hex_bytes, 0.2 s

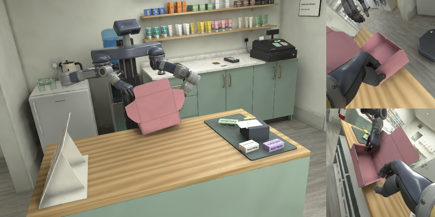R -238 522 1549, 18 98 -11, 84 -21 -50, 35, tips 15 22 124, 21 72 125, 4 72 126, -12 72 122, -27 74 109. L 24 611 1522, 0 100 0, 99 0 11, 3, tips 16 -33 124, 21 -52 126, 3 -50 124, -13 -48 122, -27 -49 109. Base. Camera 1555, -3 35 93, 100 8 0

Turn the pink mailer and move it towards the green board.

7F77F17FC800800800A298008008008008008008008008008008008008008008008017F07FB7F9801800FFF80080880C7FF8127F080180C7F580080080080080080080F83F7EA
